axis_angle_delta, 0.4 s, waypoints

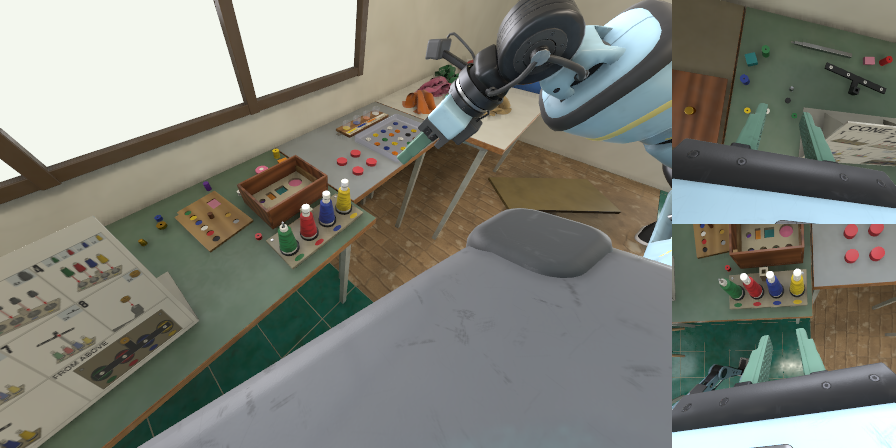R 414 -353 1122, 45 20 -87, 42 -91 1, 32. L 448 708 1106, 50 9 -86, 20 -98 1, 42. Base. Head -30 50. Camera 153 -39 1363, 56 -32 -77, -50 -87 0

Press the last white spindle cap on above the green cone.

right position: 0.0 0.0 0.0; rotation: -0.07 0.94 0.35 0.1
left position: 0.4 3.2 -8.6; rotation: 0.02 0.01 1.00 3.4
base: 0.0 0.0 0.0
